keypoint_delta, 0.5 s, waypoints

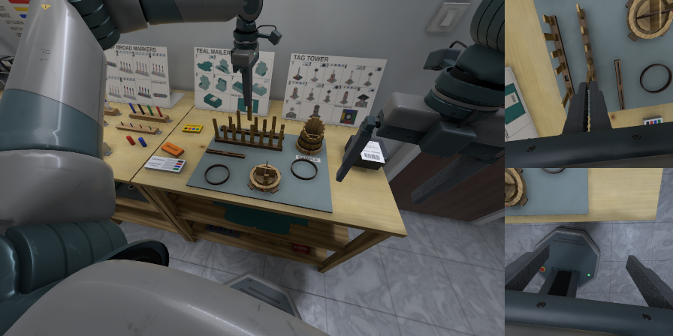R 249 276 192, 0 100 0, 93 0 -38, 128. L -16 305 575, 1 100 1, -25 1 -97, 4. Base. Camera 520, 0 76 65, 100 0 0

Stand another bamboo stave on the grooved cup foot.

R500500500500500500500500500 L531508284498500502501501492 B500500500
